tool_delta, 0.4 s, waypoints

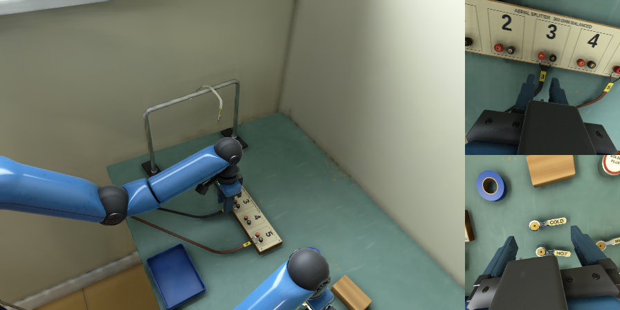R 224 794 334, 25 96 16, 57 -1 -82, 94. L 18 834 638, 0 100 1, 47 1 -88, 28. Camera 888, 3 70 71, 100 -5 0

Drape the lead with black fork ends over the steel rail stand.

R500500500 L500500527500500500500
